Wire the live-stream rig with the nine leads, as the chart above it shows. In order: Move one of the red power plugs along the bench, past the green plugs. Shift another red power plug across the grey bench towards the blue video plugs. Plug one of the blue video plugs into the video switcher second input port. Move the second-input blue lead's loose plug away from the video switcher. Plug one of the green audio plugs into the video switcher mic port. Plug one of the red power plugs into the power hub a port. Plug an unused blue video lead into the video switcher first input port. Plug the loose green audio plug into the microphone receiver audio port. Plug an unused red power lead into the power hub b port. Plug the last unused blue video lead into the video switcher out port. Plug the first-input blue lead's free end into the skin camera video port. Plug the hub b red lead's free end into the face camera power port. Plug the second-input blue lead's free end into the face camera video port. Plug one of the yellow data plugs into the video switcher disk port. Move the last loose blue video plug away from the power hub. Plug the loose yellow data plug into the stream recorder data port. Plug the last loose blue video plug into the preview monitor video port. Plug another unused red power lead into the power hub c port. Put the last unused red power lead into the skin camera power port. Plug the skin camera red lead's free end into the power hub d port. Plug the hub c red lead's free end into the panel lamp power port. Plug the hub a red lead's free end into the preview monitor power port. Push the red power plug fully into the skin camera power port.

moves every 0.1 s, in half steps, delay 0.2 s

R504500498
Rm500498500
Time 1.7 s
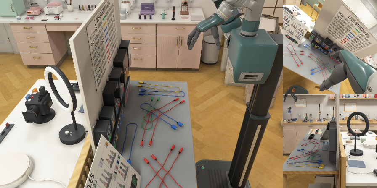C536 R565613491500600500400500509096t515488623i521606624m504606625r487607622l472604602e581559572

Ri498500500m500481499r500489501l500498501
Ri496500500m500456485r500458494l502476507
R501500497i495500500m502444462r502436467l506446496
Rm502458456r503448447l507438468
Ri498500500m502481468r502475456l504461454
Rl502488462
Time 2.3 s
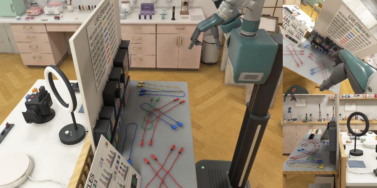C536 R565613491500600499400500509076t515488623i517605624m505553600r488551604l476564606e581559572

Rm500499493l500500484
Ri499499500m500500495r500501495l501501494
R501510502t500506501i499494501
R496528506t500511501i500489501
R494530507t500512501i500486499
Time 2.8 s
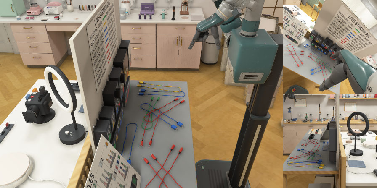C536 R565613491500600499400500509071t515488623i515605624m506543576r490539570l478539561e581559572

Rt500511499i500487493
Rt500511493i500487485
R506500498t500513486i501488485
Rt500511484i501490490
Rt501509488i502490496
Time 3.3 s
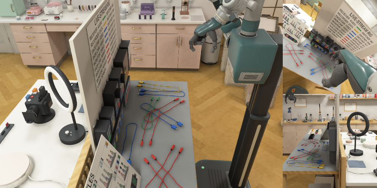C536 R564618493500600499400501509040t515507621i515582615m506544574r490540567l479539559e579560573

R497502499500502500500t501511494i501491499
R487510501498508501500t501510498i501494500
R474522504496514500500t500504500i500496500e478516498
R458536509496522500500e461528499
R443550515494532500500t500499500e451536497
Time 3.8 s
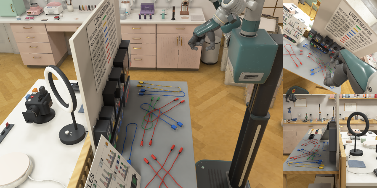C536 R562619493500600498401500513017t517524606i517568608m506543574r490540567l479539559e579560573

R436564518492538501500t501503500i500499500e444546495
R431580522493544503500e435556495
R431594527492548506500t500502500e432568492
R433608532493550509500t500503498i501495498m500500499r500500498l500500499e430580492
R439620536494550511500t500501500i500499500m500500501r500500499l500499500e430592492
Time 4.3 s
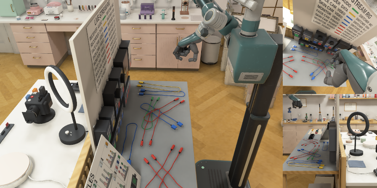C536 R547633497499600493408502540015t517525607i517567608m506543574r490540567l479539559e566571572

R448628537494550516500t500503499i500497499m501500500e434600493
R462634538492548518500t500500501i499502501m500500501l500500501e442608490
R478634535493546520500i500501500e449614491
R492630534493542520500e459616489
R506626530492538523500e469614487
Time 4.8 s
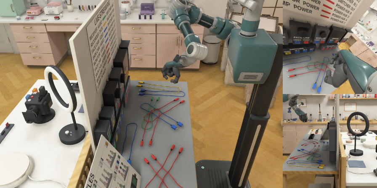C536 R530669508482598489439497579011t517528606i517565608m506543574r490540566l479539559e548596570

R518616527490534524500e477610492
R527604523490528524500e486606488
R531592517491524521500e492596490
R534580514490518517500e500586494
R534564510491516515500e502570495
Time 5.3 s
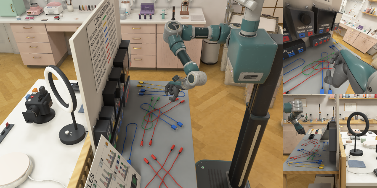C536 R532700516460591491467495594012t517527607i518566608m506543574r490540566l478539560e540626567

R532550508492512512500e505558496
R526536504493508509500
R518522501496504506500
R508508499499502503500
hold
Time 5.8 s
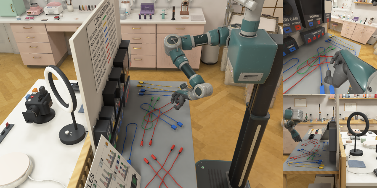C536 R539714518449585489478500598012t517527607i518566608m506543574r490540566l478539560e541644565

hold
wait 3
R504498498
hold
hold
R500500496t500501500
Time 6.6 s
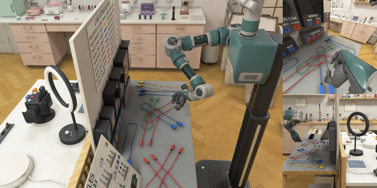C536 R540715518448585489479500598012t517527607i518566608m506543574r490540566l478539560e541645565

R490504487500490500500e502506504
R478506474500478500500e502512510
R468508466500470500500e502516516
R463510459498466501500e504522520
R460510456498462501500e503514518
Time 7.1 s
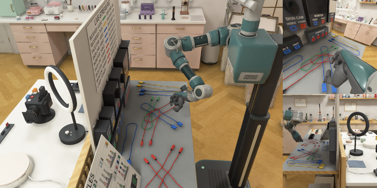C536 R536716514450585484469500595011t517528607i518566608m506543574r490540566l478539560e541646565

R460510456500460500500e499494509
R460510456501462502500
R459510454501462502500
R459510454500460500500
R459510454500460500500
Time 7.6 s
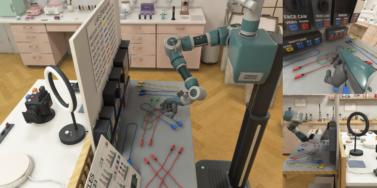C536 R527718503457585469441500581011t517528607i518566608m506543574r490540566l478539560e541647568

R458510457498462501500
R460510456498462501500
R460512456499464498500e502510514
R465516456500466500500e504524514
R473532466500478500500e506538504
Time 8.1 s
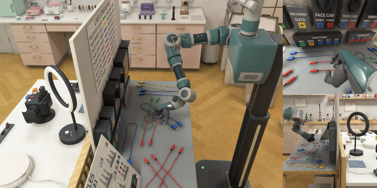C536 R515721489472585455415500552011t517528607i518566608m506543574r490540566l478539560e541642568

R483542475500490500500e510554498
R495532483e510546502
R500512494
hold
hold
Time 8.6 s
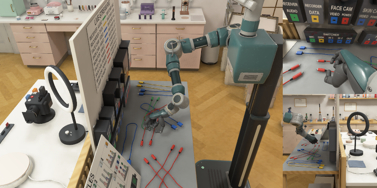C536 R510729482479585451408500540011t517528607i518566608m506543574r490540566l478539560e542652569

hold
hold
R498510490500492500500
R493520479500484500500
R490530472500478500500e507524495
R491534469500476500500e511538500
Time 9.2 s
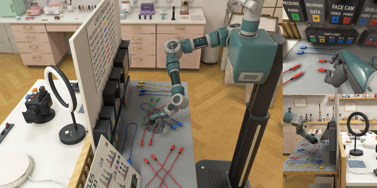C536 R509730481480585451407500537011t517528607i518566608m506543574r490540566l478539560e542652569

R492538475500480500500e514544503
R495538483500486500500e514540496
R498534490e506516489
R502528495e500500478
R501514497e498494484
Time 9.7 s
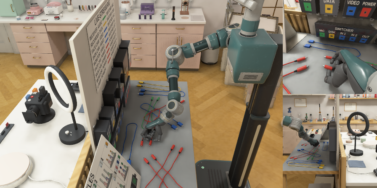C536 R507740475489585448402500521011t517528607i518566608m506543574r490540566l478539560e545661568

Re498494496
hold
hold
hold
hold
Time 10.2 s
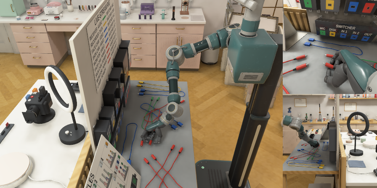C536 R507742474489585448402500520011t518528607i518566608m506543574r490540566l478539560e545660565

R514500481490498502500t500502500i500497500e484436442
R507498491484498504500t500505500i501495500e480368389
R490496508491500504500e492384402
R486498514i501495500e500452459
R495498509i500495500e501488491
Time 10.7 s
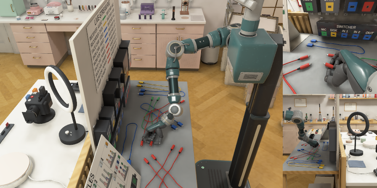C536 R508742473488581443402500519007t518531607i518563608m506543574r490540566l479539560e542647554

Rt500501500i500495500e500496500
Rt500502500i500495500
Rt500501499i500499499
Rt501510494i502490494m500500498r500500499l500500498
Rt502519488i504482487m500500497r500500497
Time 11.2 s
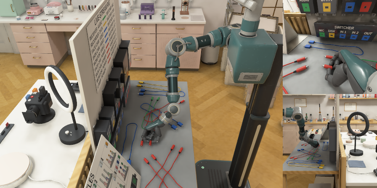C536 R506742475488581442402500520002t518534607i518557608m506543574r490540566l479539560e542640548

R502498499t503524485i505478484m500500497l501500497
R502496499t502519489i504481488m500500497r500500497e499508507
R502492499t501515492i503485491m500500497r500500497l501501497e497508514
R502488499t501512493i503487492m500500497e497504519
R503470501500502500500m500500497r500500497l500500498e495496524
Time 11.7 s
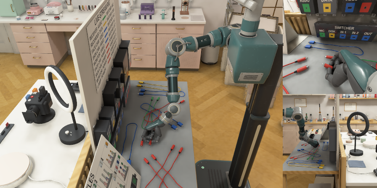C536 R506741475488581442402500520000t518535606i519557608m506543571r490540563l479539557e542640549

R503450503m500500497r500501497l500500498e493484540
R506434510500510500500e492484549
R514428522500524500500m500500497r500501498l500501498e494492552
R521436530500534500500t501515491i503485490m500500497r500501498l500501498e497506549
R523446534500538500500t502518489i504483488m500501498e500522541
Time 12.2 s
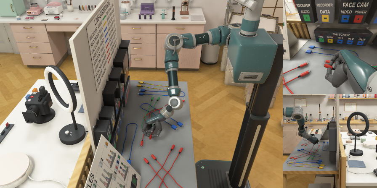C536 R507730476485581443403500526000t518535606i518557608m506543566r490541558l478540553e541638557

R523454534500538500500t503520487i505480486m500501498r500501499l500501499e503536533
R521456535500538500500t503523484i505478482r500501499l500501499e504536526
R521456535500540500500t503525482i506476480m500501499e503520512
R523456534500540500500t503527480i506475478r499501499e502516506
R524456531500540500500e502512499
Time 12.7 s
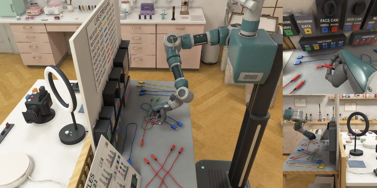C536 R511716486467581452418500557000t518535606i518557608m506544563r490542556l478542551e541643568

R523458534500540500500
R523458534501540502500r500501500
R523458534501538502500e501510493
R522462536500538500500e503516497
R519466542500540500500e499498498
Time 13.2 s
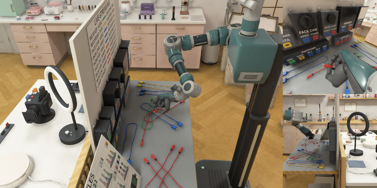C536 R516704496452581467444500583000t518536606i519557609m506545562r490543556l478542551e541645568

R518470544500540500500e494456490
R519472546501540502500e491426484
R518476549501538502500e494418490
R519478551500538500500
R520478552499540498500
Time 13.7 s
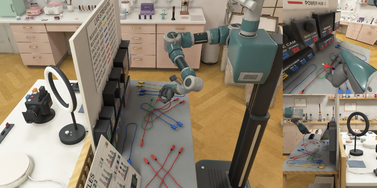C536 R521696509443581486477500597000t518536606i519557609m506545562r490543556l478542551e540639566

R519476555502540499500
R518476553502540499500
R517478551500540500500e504450516
R517480551500540500500e507446512
R517480551500540500500t503525480e510442509
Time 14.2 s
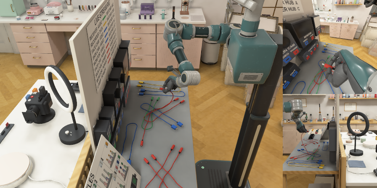C536 R525690523441581505509500600000t518536606i519557609m506545562r490543556l478542551e540624567

R519484551501540497500t503524482i506475480e512444508
R519492551499538498500t503526480i506474478e513448510
R520504548500538500500t503524482i506476480e511460506
R519512546500540500500t504525480i507475478e506484515
R518516544499540498500t503524482i506476480
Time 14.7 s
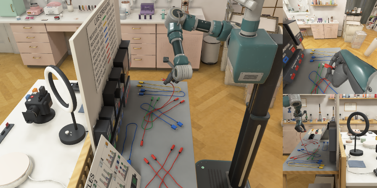C536 R530687539448581527547501588000t518536606i518557609m506545562r490543556l478542551e543609570

R519520546499538498500t503521485i506478483
R522522547502538499500t502517488i504481486m500501498r500501498l500501499
R521522545502540499500t501513492i503485490
R518520544500540500500t501512493i503486491m500500499r500500499l500500499
R519520546500538500500m500499501l501499500
